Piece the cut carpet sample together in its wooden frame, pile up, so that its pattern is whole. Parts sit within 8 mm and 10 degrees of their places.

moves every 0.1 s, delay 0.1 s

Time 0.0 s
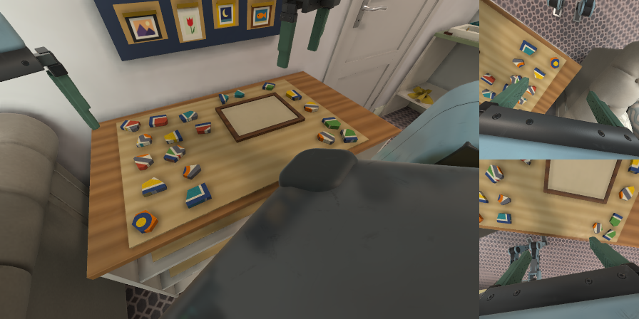C549 R532539354499600499568501573110e601496320 L440541291500600499432500426110e412500220 E452549

hold
B501498496
B505493486
B509486472
B513479458
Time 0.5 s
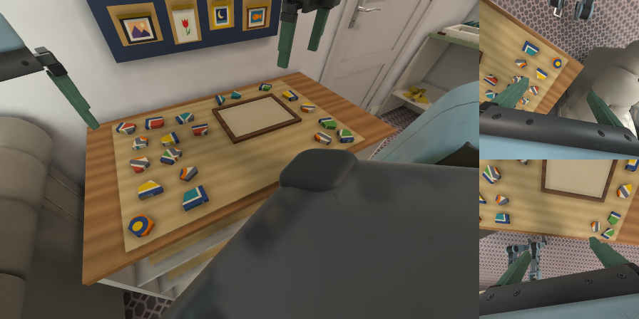C549 R532538354500600500568501573110e600496321 L440541291500600500432500426110e412500219 E452549

B516472447
B519468439
B520465433
B521465431
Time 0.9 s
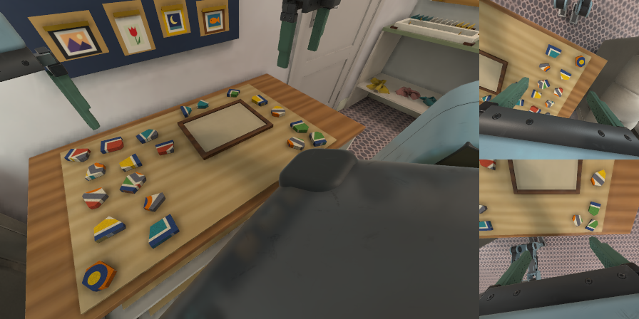C549 R532539354499600499568501573110e598496320 L440541291500600499432500426110e412500215 E452549

B520465433
B519467436
B517471444
B514477455
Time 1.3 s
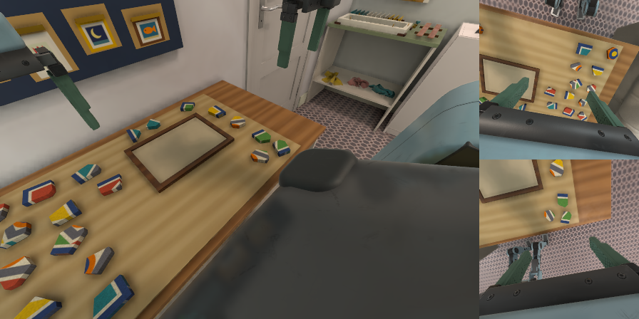C549 R532539354499600499568501573110e598496319 L440542291500600499432499426110e412500216 E452549

B510483467
B506491480
hold
B500500499
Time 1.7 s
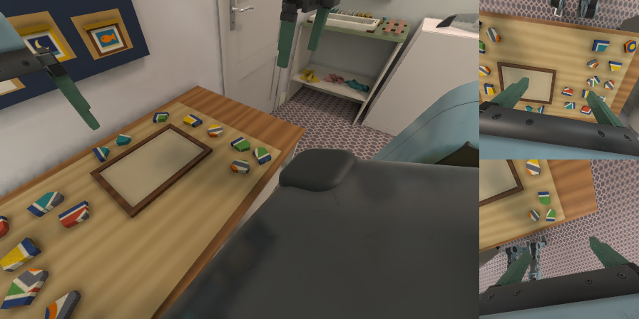C549 R532539354499600499568501573110e600496320 L440542291500600499432499426110e412500219 E452549

B500499499
B501498496
B502497494
B503496492
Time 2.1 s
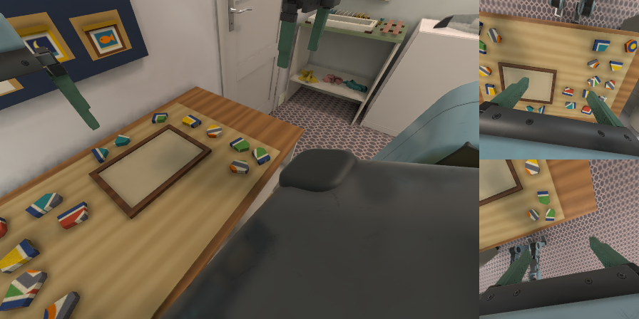C549 R532539354499600499568501573110e600496320 L440541291500600499432500426110e412500220 E452549

B503495491
B504495490
B504494489
B504494488
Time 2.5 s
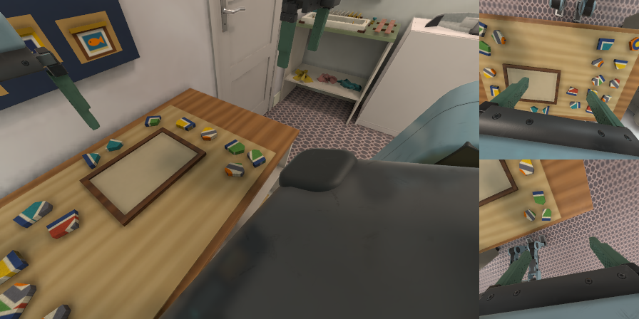C549 R532539354499600499568501573110e600496320 L440541291500600499432500426110e412500219 E452549

B504493487
B505493485
B505492484
B505492484
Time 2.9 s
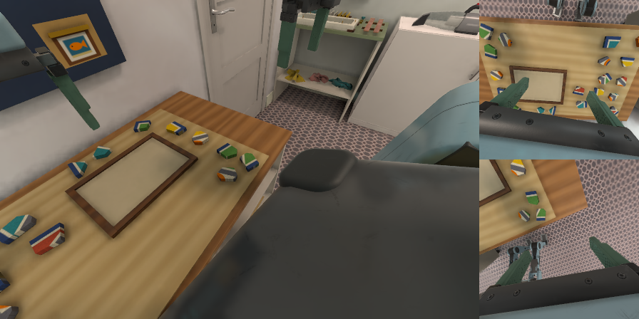C549 R532539354499600499568501573110e600496320 L440541291500600499432500426110e412500219 E452549

B505492484
B506491483
B506491482
B506491482
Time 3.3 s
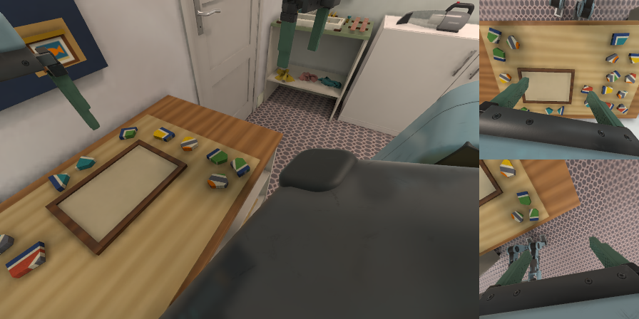C549 R532538354499600499568501573110e601496320 L440541291500600499432500426110e412500220 E452549

B506491482
B505491482
B505491482
B506491483
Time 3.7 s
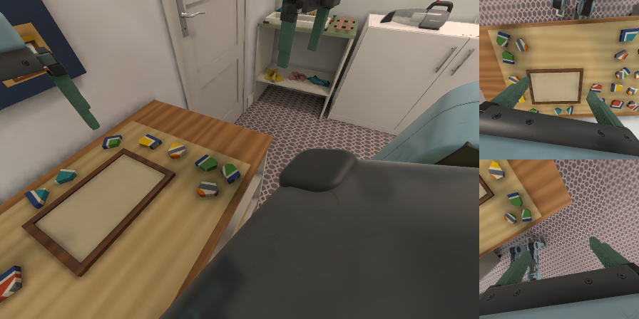C549 R532539354499600499568501573110e600496320 L440542291500600499432500426110e412500219 E452549

B506492484
B505492484
B505492484
B505493485
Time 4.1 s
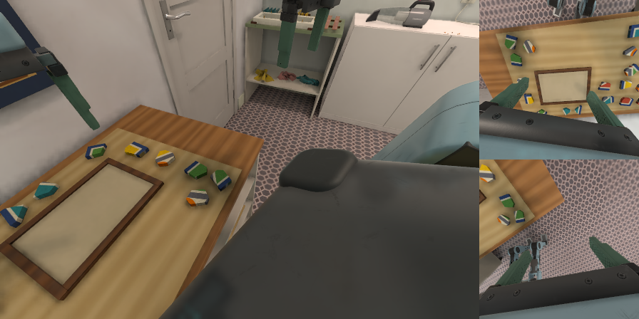C549 R532539354499600499568501573110e600496320 L440542291500600499432500426110e412500219 E452549

B504493486
B504494488
B504494489
B503495490
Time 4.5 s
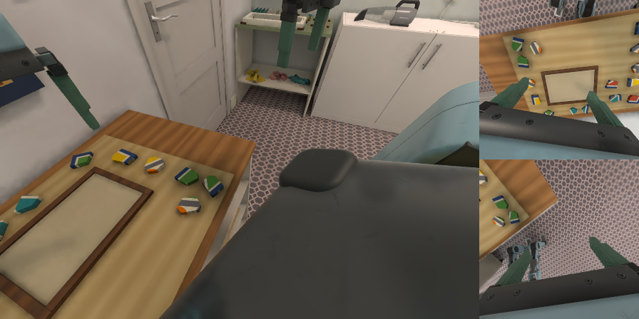C549 R532539354499600499568501573110e600496320 L440541291500600499432500426110e412500219 E452549

B503495491
B503496492
B502497494
B501498496
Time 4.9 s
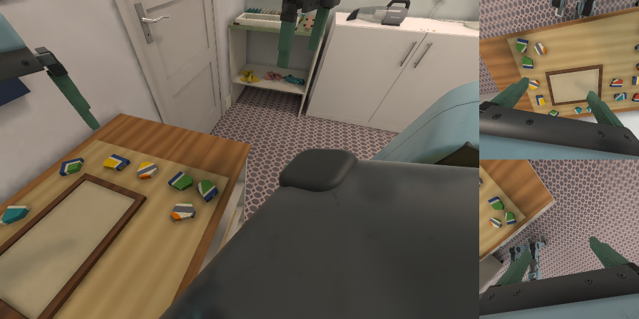C549 R532539354499600499568501573110e600496320 L440541291500600499432500426110e412500220 E452549

B501499497
hold
hold
hold
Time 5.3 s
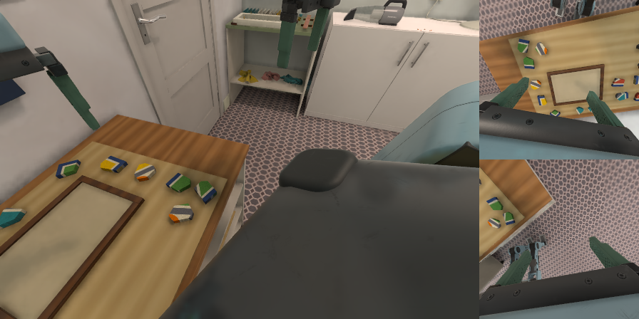C549 R532539354499600499568501573110e601496320 L440542291500600499432500426110e412500220 E452549

hold
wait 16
L499501500
L494503499500500499500
L487506497501500498500e489510495
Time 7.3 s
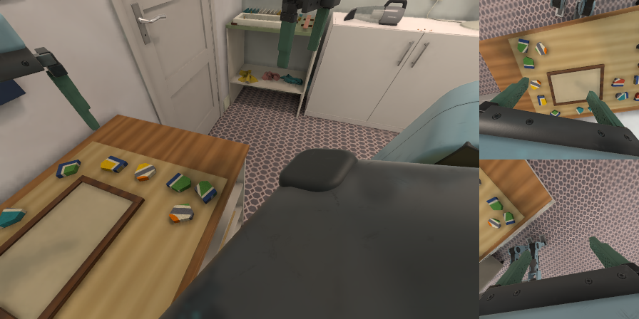C549 R532539354499600499568501573110e601496320 L439542291500600499432500426110e412500220 E452549

L479510496502499497500e482517490
L471515493502499496500e477524486
L464521490503498496500e473530482
L457526487503497496500e471536477
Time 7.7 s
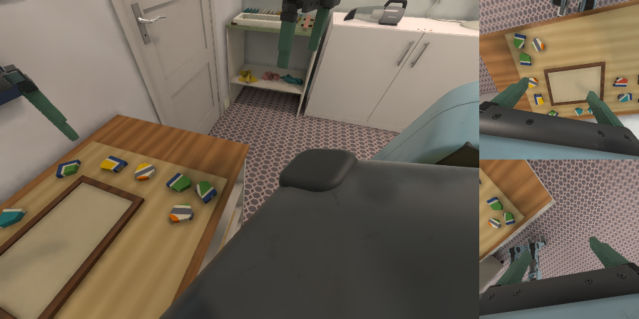C549 R532538354499600499568501573110e601496320 L429547288505600502433505426110e405506216 E452549

L452531482503496496500e471540472
L448538476503495497500e472544466
L447541471502494498500e475544461
L446544464501493499500e480546456
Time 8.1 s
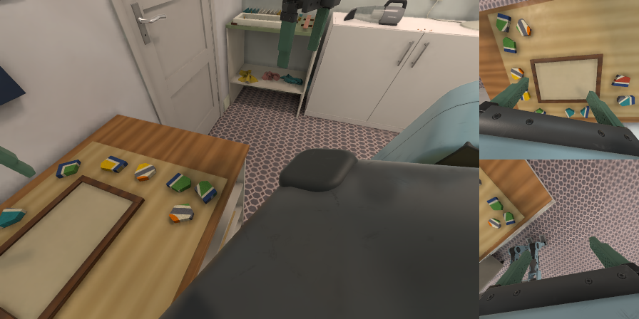C549 R532539354499600499568501573110e601496320 L409561280510599507439512422110e393523204 E452549

L448545459500492500500e485543453
L451546454499491501500e491540453
L455542451498492503500e496533453
L461540449496493504500e499527456
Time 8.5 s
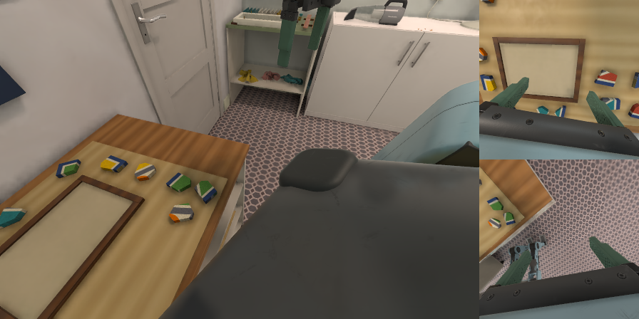C549 R532539354499600499568501573110e601496320 L387581262509599508449512415110e386542185 E452549

L466536450496493504500e502524459
L472527455496493504500e504518464
L479521461496495504500e505513470
L485517469496497503500
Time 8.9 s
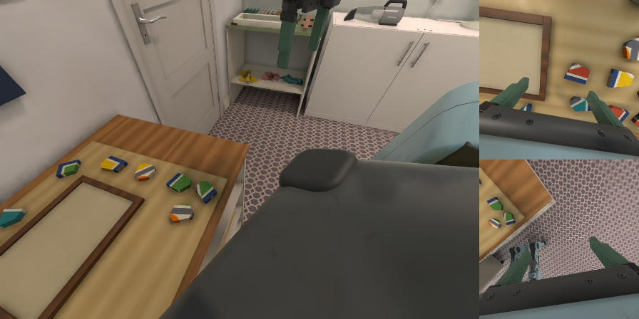C549 R532538354499600499568501573110e601496320 L373594242503600503457504410110e386552167 E452549

L490510480497498502500
L495505490
hold
hold
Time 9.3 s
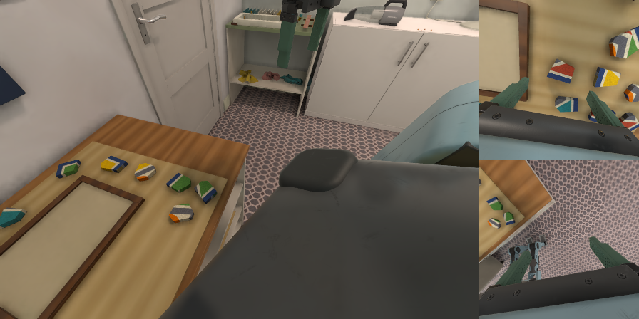C549 R532539354499600499568501573110e601496320 L369598234500600500459500409110e387554160 E452549

hold
E505500
E521499
E548498
E579497
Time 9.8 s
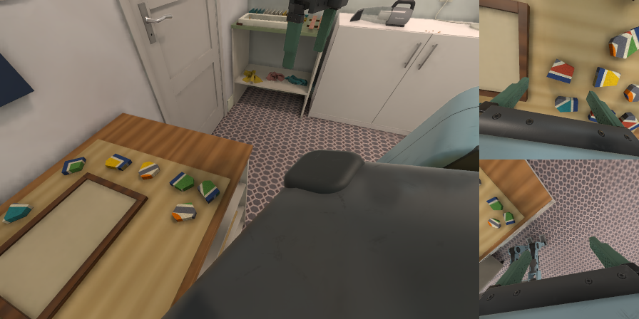C549 R538539352499600499571501570110e604496315 L369598240500600500455500411110e384554165 E455549

E609496
E634494
E652493
E661493
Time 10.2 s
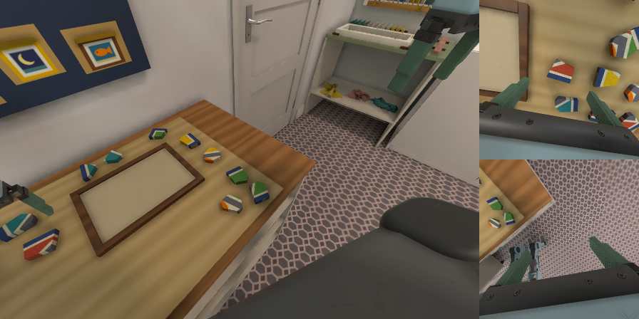C548 R588539323499600500595501530110e631496260 L387599298500600500420500441110e367554224 E481548

E662493
E655494
E640494
E617495
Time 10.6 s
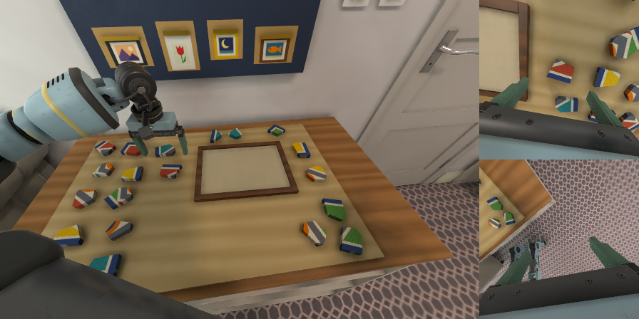C546 R626539246499600500593501463110e620497170 L455599354500600500400500505110e393555310 E521547

E587496
E553498
hold
hold
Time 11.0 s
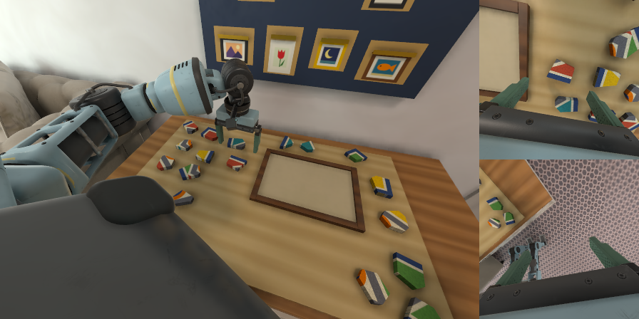C545 R623540200499600501574501432110e590497131 L502599362500600500409500540110e428555343 E542546

hold
hold
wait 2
L500512500501505500461
L499524500501511500500
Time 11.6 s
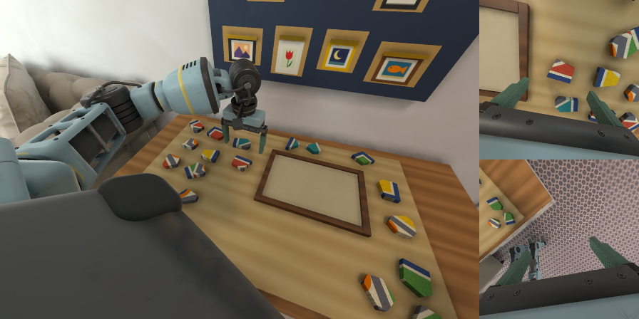C545 R623540197499600501572501431110e588497129 L505599362500600500409500542110e430555344 E543546

L499524500500517500500
L499515501500520500500
L499508500500516500500
L499505500500509500500
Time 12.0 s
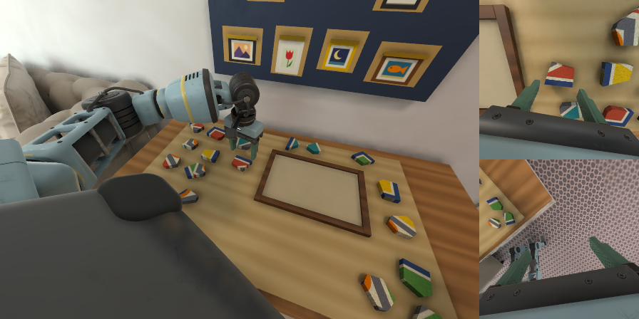C545 R623540197499600501572501431110e588497129 L504608362500600500423500564071e429558344 E543546

hold
L501501500500501500500
hold
L500500500
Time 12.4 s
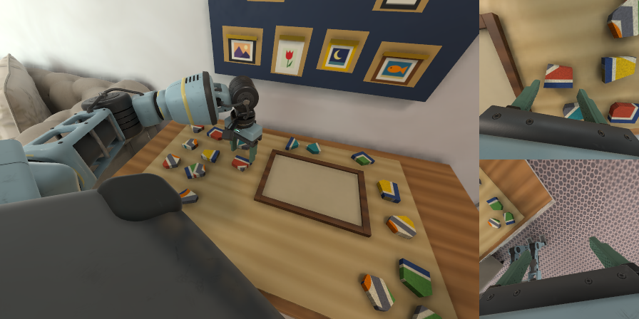C545 R623540197499600501572501431110e588497129 L504609362500600500426500568071e429558343 E543546

L500501500
L500508500
L500515500
L500518501
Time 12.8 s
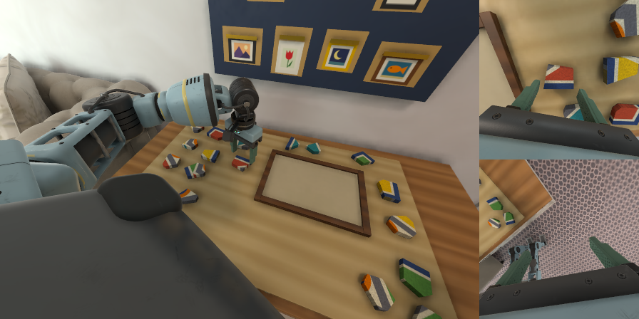C545 R623540197499600501572501431110e588497129 L504612362500600500426500568071e429559343 E543546

L500515500
L500509500
L500503500500500500497
hold
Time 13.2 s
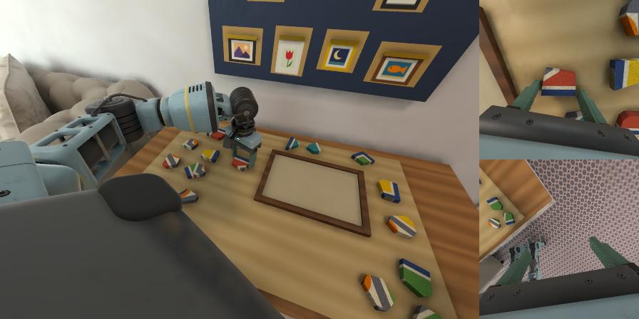C545 R623540197499600501572501431110e588497129 L504617362500600500426500568071e429561343 E543546

L500500500500500500497
hold
L500500500500500500497
hold
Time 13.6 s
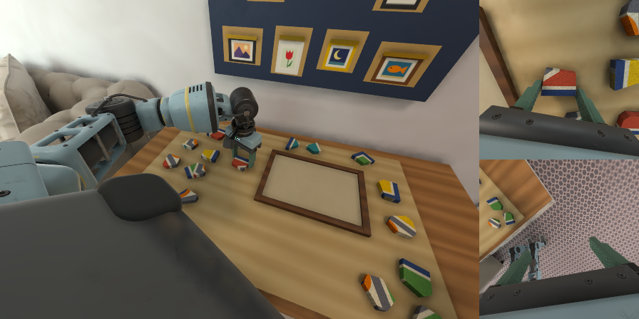C545 R623540197499600501572501431110e588497129 L504617362500600500426500568063e429561343 E543546

L500500500500500500497
hold
L500500500500500500497
hold
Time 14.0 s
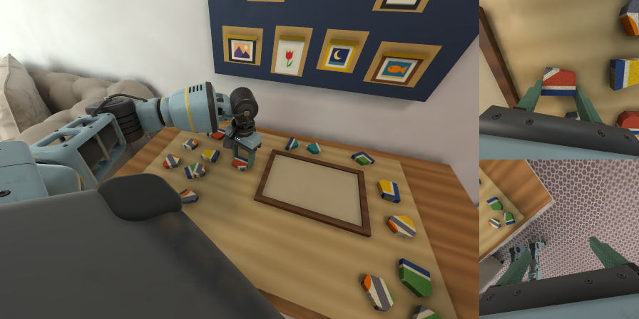C545 R623540197499600501572501431110e588497129 L504617362500600500426500568060e429561343 E543546

L500499500
L499493500500500500496
L500485500500499500508
L504480497500493500500
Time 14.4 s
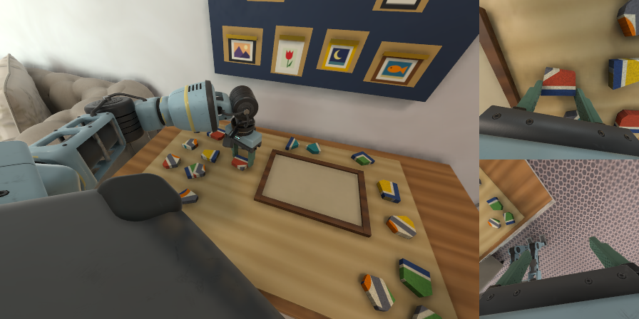C545 R623540197499600501572501431110e588497129 L504615362500600500426500568060e429561343 E543546

L508480492500486500500
L514485487500476500500
L520491482500467500500
L525496478500459500500
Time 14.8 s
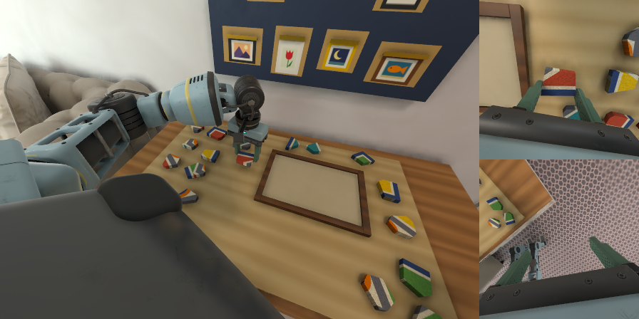C545 R623540197499600501572501431110e588497129 L510607357500600500408500539060e434559344 E543546

L527499476499454500500
L528500475499451499500
L528500475500451499500
L528500474500451499500
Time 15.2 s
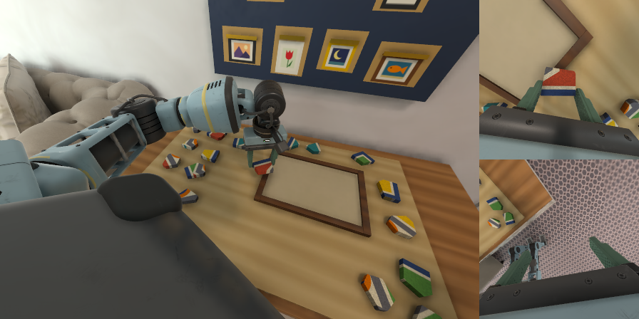C545 R623540197499600501572501431110e588497129 L520607347500600500402500479060e442562344 E543546

L529501474499450499500
L529501474499449500500
L529500474500449500500
L529500474500449500500
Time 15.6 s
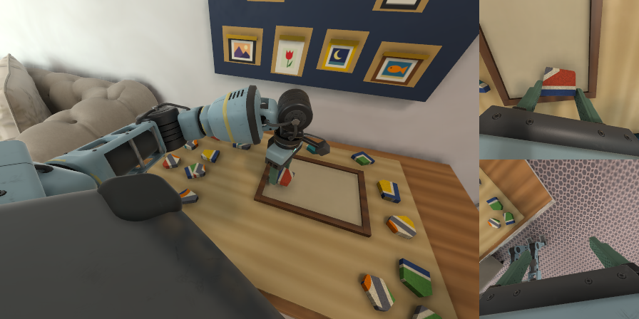C545 R623540197499600501572501431110e588497129 L532607336500600500441500419060e455566342 E543546

L530500474500448499500
L529500474500449499500
L529500474499449499500
L529501474499449500500e530494491
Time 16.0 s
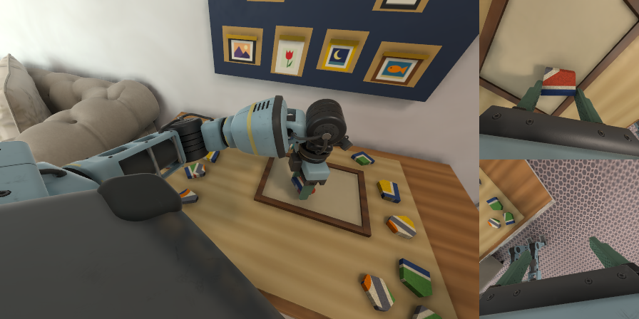C545 R623540197499600501572501431110e588497129 L545607325500600500513500401060e469571337 E543546

L528502474500450500500e528478496
L524503478500457500500e523480496
L519504483499466499500
L512504489499477499500
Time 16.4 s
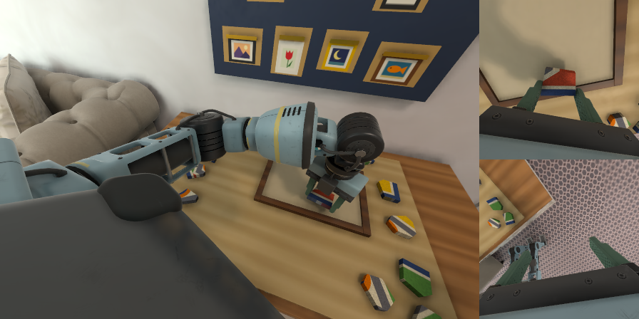C545 R623540197499600501572501431110e588497130 L556608315500600500572501431060e481566334 E543546

L506503494500488500500
L503502498500495500500
L501501499
hold
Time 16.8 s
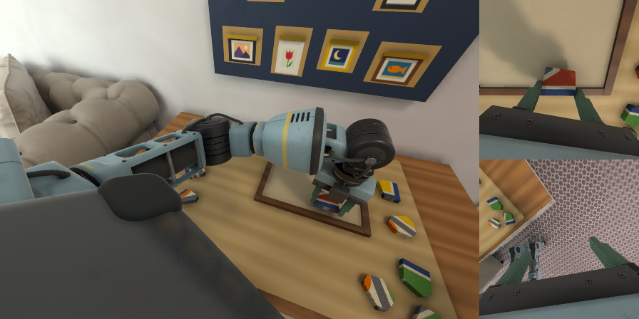C545 R623540197499600501572501431110e588497129 L558609312500600500583500444060e485567332 E543546

hold
L500503500
L500507500
L500510500
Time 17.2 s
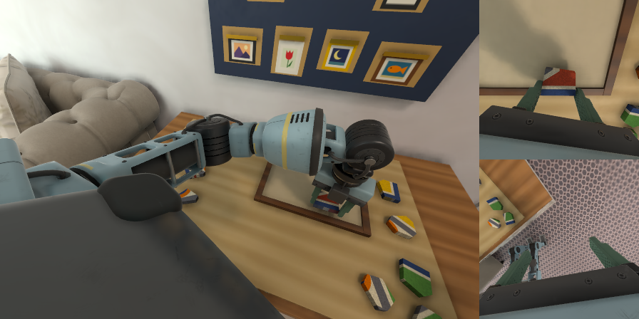C545 R623540197499600501572501431110e588497129 L558610312500600500583500444060e485567332 E543546

L500510500
L499508500
L499505499
hold
